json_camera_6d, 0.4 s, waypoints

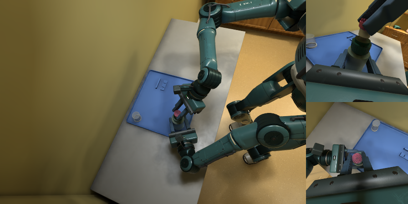R 100 45 785, -42 60 69, -40 -80 45, 27. L 110 77 865, -15 -77 62, 97 -22 -4, 52. Base. Camera 886, -13 -42 -90
{"right": {"position": [0.100, 0.045, 0.785], "rotation": [-0.816, 0.088, -0.572, -0.401, -0.798, 0.449], "gripper": 0.027}, "left": {"position": [0.110, 0.077, 0.865], "rotation": [-0.169, -0.602, -0.780, 0.974, -0.222, -0.040], "gripper": 0.052}, "base": [0.000, 0.000, 0.000]}

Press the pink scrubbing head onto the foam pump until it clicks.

{"right": {"position": [0.100, 0.047, 0.790], "rotation": [-0.819, 0.092, -0.566, -0.400, -0.799, 0.448], "gripper": 0.018}, "left": {"position": [0.110, 0.077, 0.866], "rotation": [-0.168, -0.607, -0.777, 0.975, -0.219, -0.039], "gripper": 0.042}, "base": [0.000, 0.000, 0.000]}
